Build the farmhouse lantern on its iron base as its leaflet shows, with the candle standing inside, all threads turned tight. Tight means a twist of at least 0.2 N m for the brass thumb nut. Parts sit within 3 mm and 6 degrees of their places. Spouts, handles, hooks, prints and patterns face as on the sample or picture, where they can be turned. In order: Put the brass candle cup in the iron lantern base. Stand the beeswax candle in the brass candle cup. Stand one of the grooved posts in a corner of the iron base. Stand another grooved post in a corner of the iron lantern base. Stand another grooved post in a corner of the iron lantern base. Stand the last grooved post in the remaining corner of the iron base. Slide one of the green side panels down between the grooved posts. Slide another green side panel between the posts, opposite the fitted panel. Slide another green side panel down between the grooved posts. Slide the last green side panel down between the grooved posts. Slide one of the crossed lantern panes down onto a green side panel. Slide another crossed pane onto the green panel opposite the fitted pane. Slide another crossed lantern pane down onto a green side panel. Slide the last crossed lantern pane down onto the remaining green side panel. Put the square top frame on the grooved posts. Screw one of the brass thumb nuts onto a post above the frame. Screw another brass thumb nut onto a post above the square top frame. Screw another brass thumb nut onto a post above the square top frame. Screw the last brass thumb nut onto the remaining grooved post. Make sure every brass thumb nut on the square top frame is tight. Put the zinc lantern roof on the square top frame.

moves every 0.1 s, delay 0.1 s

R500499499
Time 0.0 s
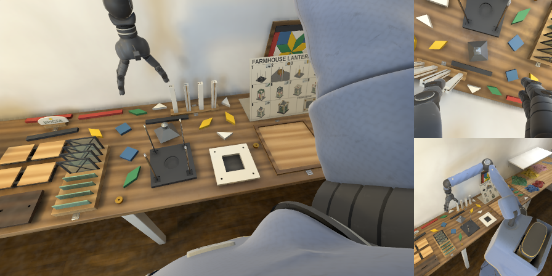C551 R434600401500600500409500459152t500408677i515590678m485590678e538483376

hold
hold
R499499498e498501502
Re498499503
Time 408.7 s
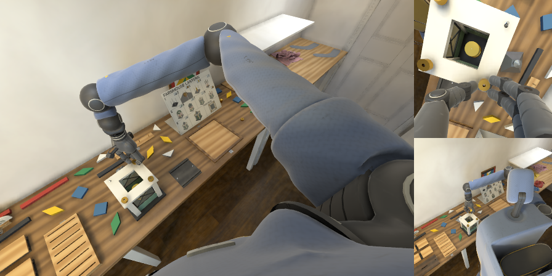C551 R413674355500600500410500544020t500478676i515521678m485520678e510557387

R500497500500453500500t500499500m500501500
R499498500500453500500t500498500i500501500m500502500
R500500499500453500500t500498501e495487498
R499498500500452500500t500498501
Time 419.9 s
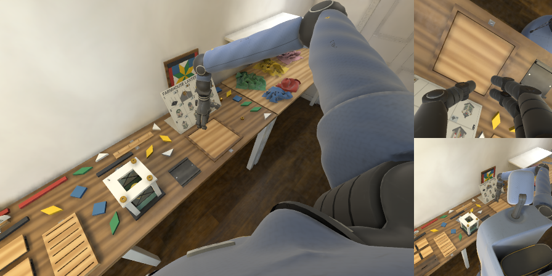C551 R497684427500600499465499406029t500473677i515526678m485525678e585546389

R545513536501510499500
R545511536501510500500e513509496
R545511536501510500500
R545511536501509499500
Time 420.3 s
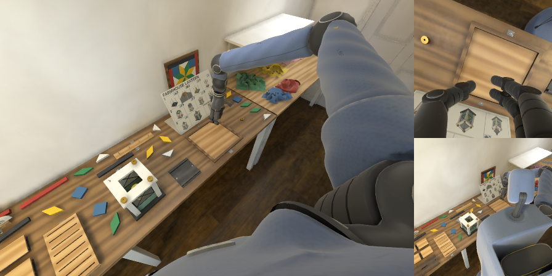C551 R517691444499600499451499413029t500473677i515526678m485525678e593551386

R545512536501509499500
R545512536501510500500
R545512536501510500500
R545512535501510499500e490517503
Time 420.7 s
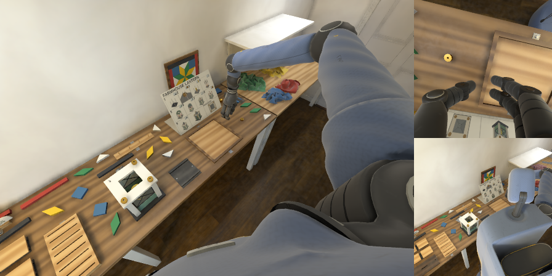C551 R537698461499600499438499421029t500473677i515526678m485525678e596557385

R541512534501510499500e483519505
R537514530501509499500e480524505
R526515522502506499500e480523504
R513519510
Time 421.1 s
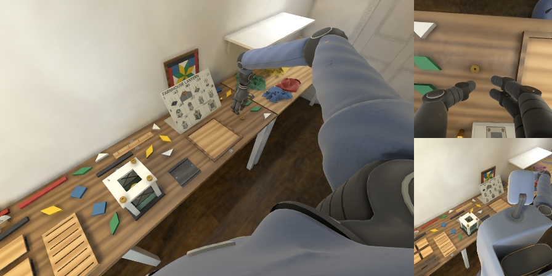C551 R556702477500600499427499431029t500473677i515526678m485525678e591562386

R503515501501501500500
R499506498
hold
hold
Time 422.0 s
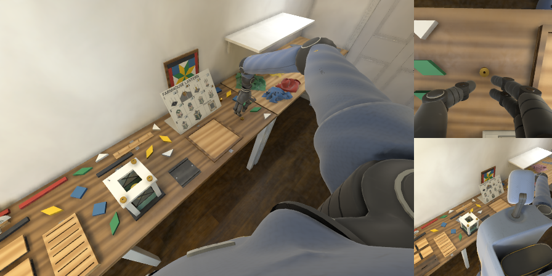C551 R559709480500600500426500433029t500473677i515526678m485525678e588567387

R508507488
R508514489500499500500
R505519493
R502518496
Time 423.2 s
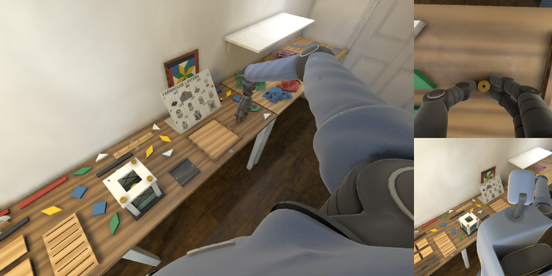C551 R562719476500600500426500432025t500476677i515523678m485523678e590573386

Rt500505500i500494500m500494500
Rt500505500i500494500m500494500
Rt500500499i500499500m500494500
Rt500503499i500497499m500498499
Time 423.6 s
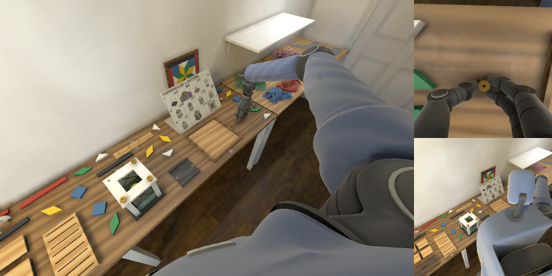C551 R562719476500600500426500432016t500479677i515518679m485516679e590573386

Rt500509497i500493497m500495498
Rt500512496i500491497m500494497
hold
R500495498i500491497m500493497
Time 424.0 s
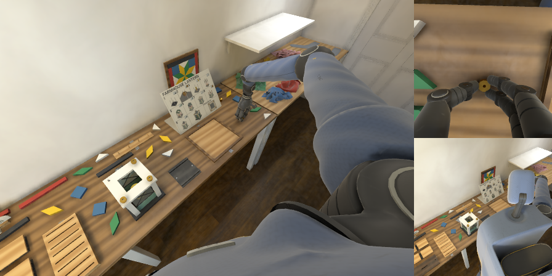C551 R562720476500600500426500432013t500481676i515518679m485515678e590573386

R499485498t500510496
R496474496500498499500i500490496
R487467487500490499500t500511496m500493497
R474465477500480500500i500489496m500492497
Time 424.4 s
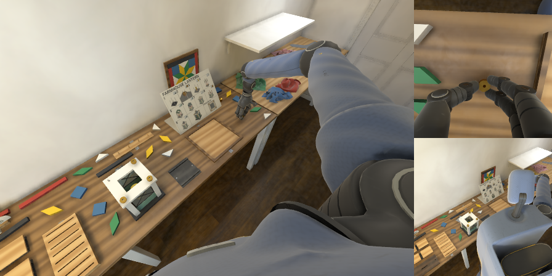C551 R561712475501600500429501430013t500481676i515517678m485515678e592569385

R465467469500473500500t500512496e511477498
R459470464499469500500t500514495i500488496m500491497e506481499
R454474462499468500500e499481501
R453478461499467500500
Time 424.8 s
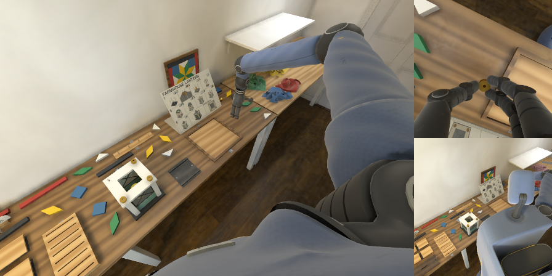C551 R545699462500600501463501407012t500481676i515518678m485515678e600557384

R452481460498467500500t500513495m500490496
R452484459498467500500
R452485459499468500500e482485506
R452485459499468500500e481488506
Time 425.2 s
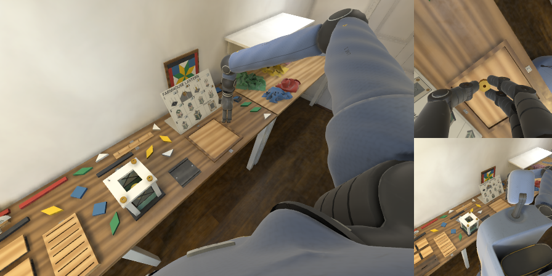C551 R525692444501600501513501401012t500482676i515518679m485515678e598548385

R452484459499467500500e485500505
R453484460499467500500e481499506
R452484460499468500500
R451484460499468500500
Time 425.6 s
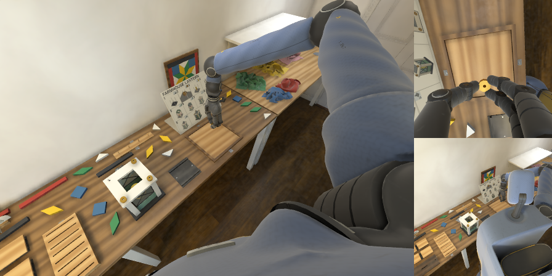C551 R504685427501600501559500419012t500482676i515518679m485515678e590544387

R451485459499468500500
R452485459499468500500e464487507
R452484459499468500500e461486506
R452484460499468500500e460487505
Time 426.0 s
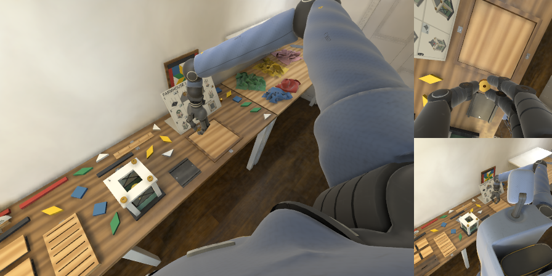C551 R483680409501600501591500458012t500482676i515518679m485515678e576539390

R453485460499467500500e458487503
R452484460499467501500e456486501
R453485459499468500500
R453483460500468500500
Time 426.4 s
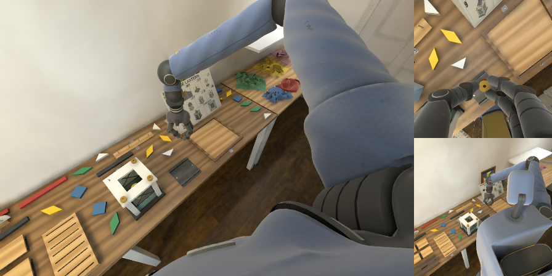C551 R463672391500600500600500507012t500482676i515518679m485515678e557530392

R452484459499468500500
R452485459499468500500e449487494
R452487459499468500500e448487492
R451489459500468500500e448490490
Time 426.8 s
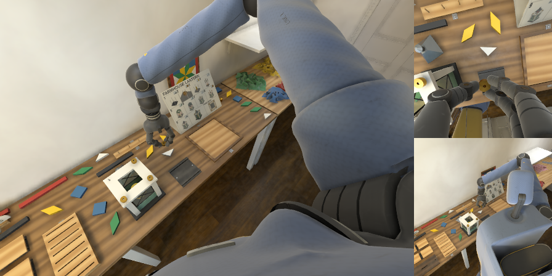C551 R442666374501600500584499554012t500482676i515518679m485515678e535524390

R451493459500467500500e448493488
R452495459499467500500e447494485
R451497458499468500500e445496482
R451498458500468501500e445496479
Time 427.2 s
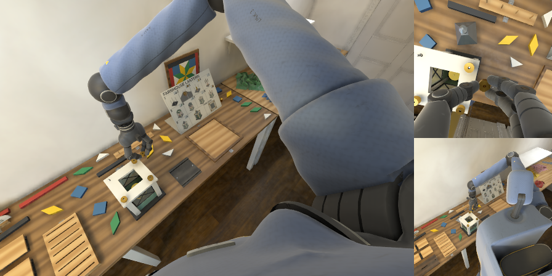C551 R424664358501600500553499585012t500482676i515518679m485515678e511520384

R452499459500468501500
R452499460500469500500
R456501462500471500500
R462503467499475501500
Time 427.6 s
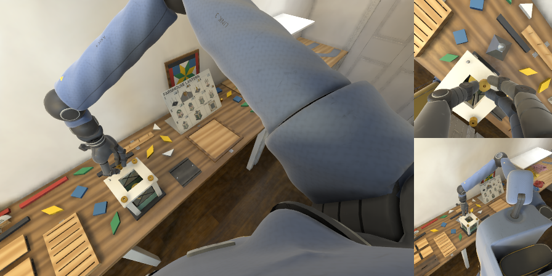C551 R400665339501600501501499600012t500482676i515518679m485515678e486518373

R474508478499483501500
R486512488500490501500
R496508495
R500502498
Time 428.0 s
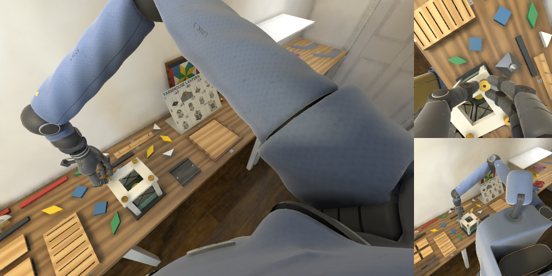C551 R391669331501600500478500598012t500482676i515518679m485515678e473520366

hold
R500499499500500500500i500487495
hold
hold
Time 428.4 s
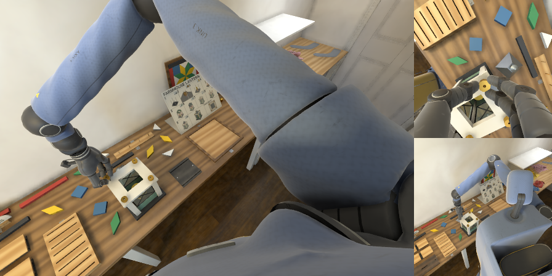C551 R390669330500600500478500598012t500482676i515518678m485515678e472520365

hold
hold
R501499499
hold
R501499499
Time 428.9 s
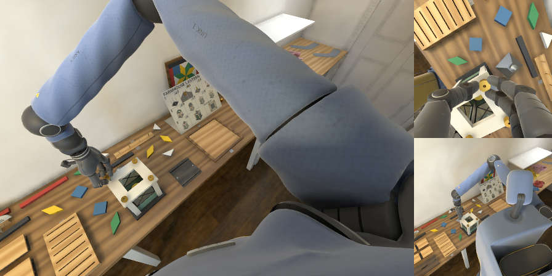C551 R391669331500600500478500598012t500482676i515518678m485515678e473520365

hold
R500499499
R500500499
R500502499
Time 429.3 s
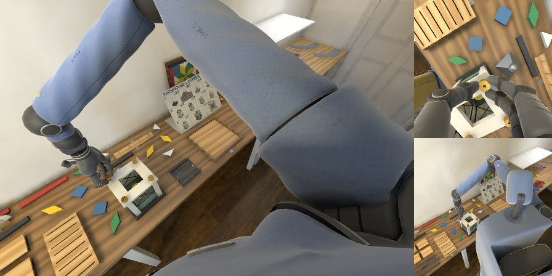C551 R391670331500600500478500598012t500482676i515518678m485515678e473520366

R501503499
R501504499
R501505499
R501505499
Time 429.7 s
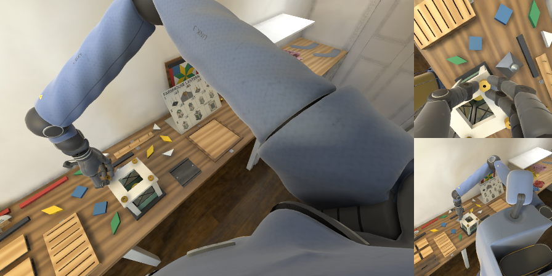C551 R391671331500600500478500598012t500482676i515517678m485515678e473521366

R500503499
R500501499
R500499499
hold
hold
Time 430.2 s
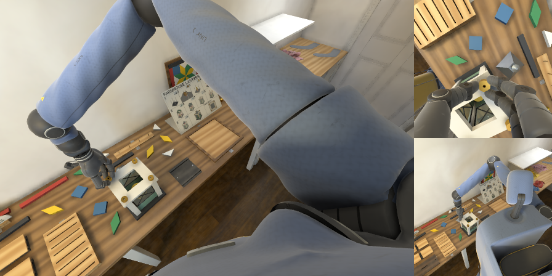C551 R391673331500600500478500598012t500481676i515517678m485514678e472522366

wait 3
R499499499500514500500
R499500498500529500500
R499500498500540500500
R499500498501547500500
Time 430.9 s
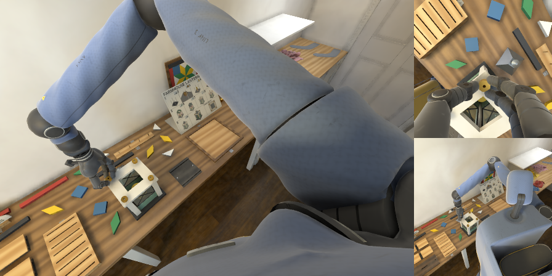C551 R391673331500600500499500600012t500481676i515517678m485514678e474525368

R499500498501549500500
R499500498500550500500
R499500499500550500500
R499500499501550500500
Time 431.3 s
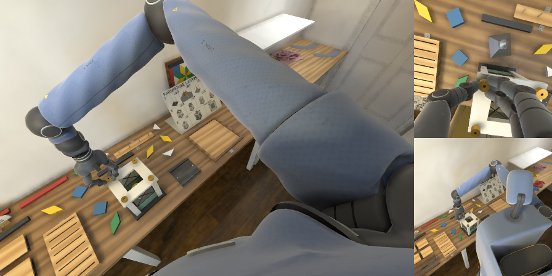C551 R391673331500600500567500575012t500481676i515517678m485514678e477535372

R499500499501550500500e505521505
R499500499500550500500
R499500499500550500500
R500500499501549500500m500492497
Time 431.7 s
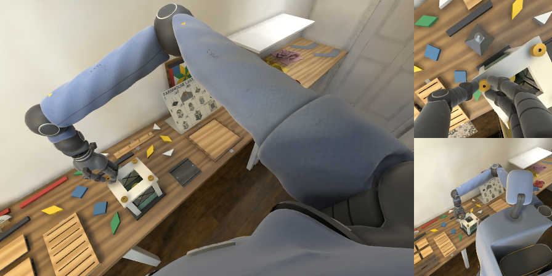C551 R390672331500600500600500508012t500481676i515517678m485514678e480545374

R500500499501548500500
R500500498500548500500
R500499499500548500500e504516502
R500500498501548500500
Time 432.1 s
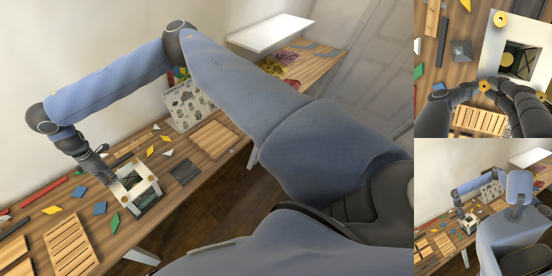C551 R390672331500600500579500438012t500481677i515517678m485514678e483554376

R500500498501548500500
R501499498500548500500
R501500498500548500500
R501500498500547500500
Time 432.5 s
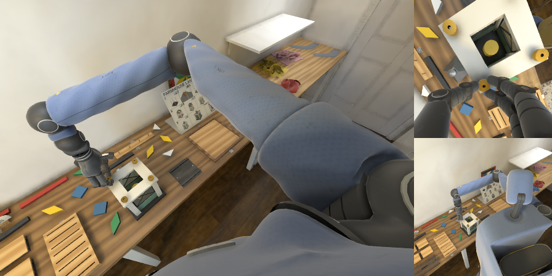C551 R390673332500600500517500401012t500481677i515516678m485514678e484561376

R501499498501545500500e502511500
R500500498501544500500e496492499
R500500497500544500500
R500499497500545500500e502508500
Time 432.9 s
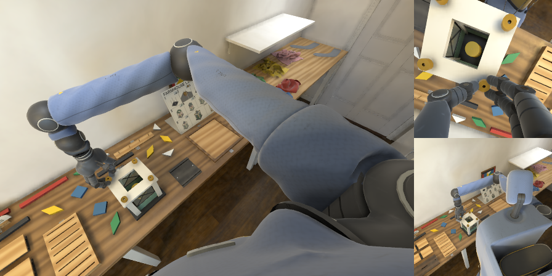C551 R391672332500600501449500414012t500481677i515516678m485514677e485563376

R501499498500546500500e501505500
R500500497500545500500e499493500
R500499497500544500500
R500499497500543500500e501507500
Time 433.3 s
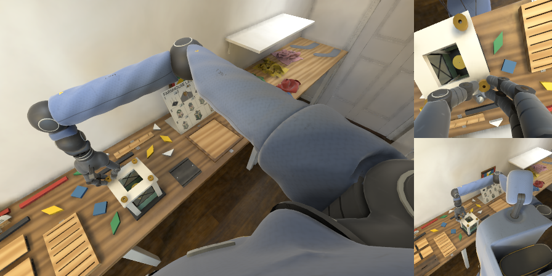C551 R391673332500600500406500466012t500481677i515516678m485514678e485563376

R500499497500542500500e500499500
R500499497501542500500e499492500
R500499497501544500500
R500499497500547500500e502512500
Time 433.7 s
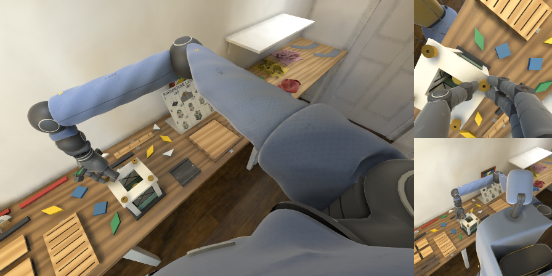C551 R391673331500600500405500530012t500481677i515516678m485514678e485563376

R500499497500535500500
R500499498500515500500
hold
R500499498500500500500
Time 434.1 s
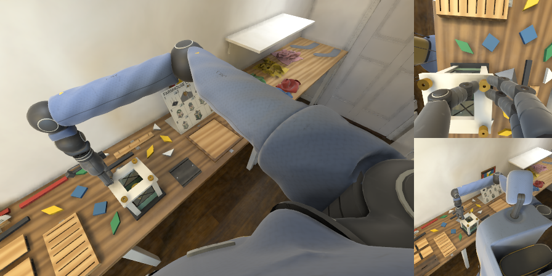C551 R392672331500600500430500571012t500481677i515517678m485515678e486566376

Ri500489496
R499500498500499500500t500506498i500495498m500496499
R499501498500497500500t500499500i500500501m500501500e496491499
R499501498500488500500t500498500i500501500m500502500e495483499
R499501499500476500500t500497500i500503500m500503500
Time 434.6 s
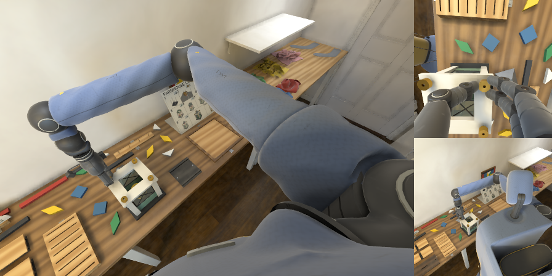C551 R391673331500600500429500571013t500481677i515517678m485515678e485564377

R499501499500466500500t500497500i500503499m500504500
R500499499500458500500t500495500i500505500m500507500
R500498500500453499500t500495500m500507500
R500499500500452499500t500497500i500503500
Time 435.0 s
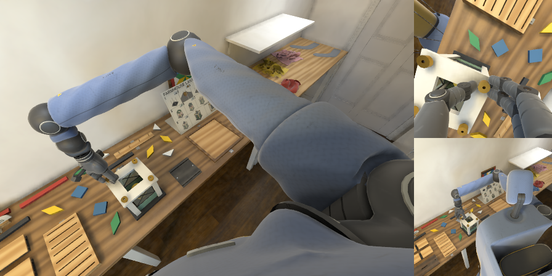C551 R391673331500600500404500529022t500476677i515521678m485520678e484559376

R499499500500451500500t500499500m500502500e496484499
R499498500499451500500t500501500
R499498499499451500500m500499500e495482497
R499498500500451500500
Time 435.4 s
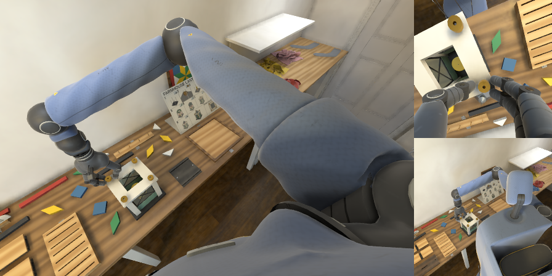C551 R391673332500600500410500456028t500474677i515524678m485525678e482550376

R499500499500451500500
R499501498500451500500e493483495
R498498500500451500500
R499499500500451500500
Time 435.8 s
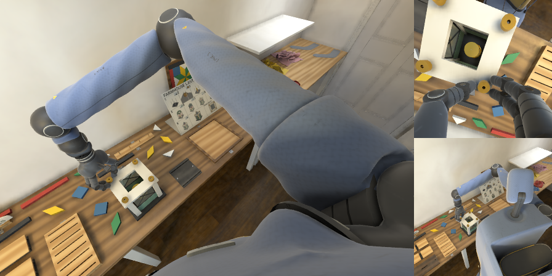C551 R391675332500600500464500407027t500474677i515524678m485524678e480544374

R499498499500451500500e492480492
R499498498500450500500
R498498498500451500500
R498498499500451499500e490479490
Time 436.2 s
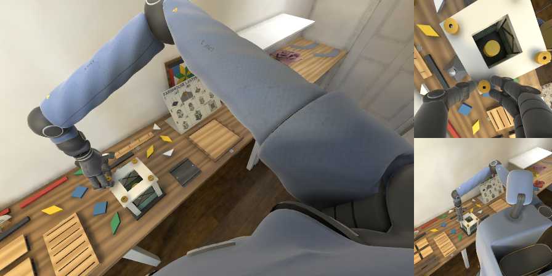C551 R391673332500600500538500408027t500474677i515524678m485524678e476533371

R499499498500450499500
R500499498499449500500e490478488
R500499498499448500500
R500498498500448500500
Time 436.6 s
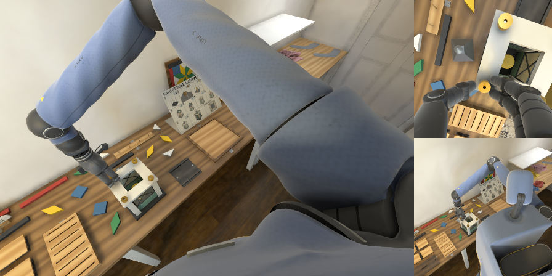C551 R390673332500600500592500460027t500474677i515524678m485524678e472523365

R500499498500449500500
R500499498500449500500e488479484
R500498498500449500500
R500498498499449500500
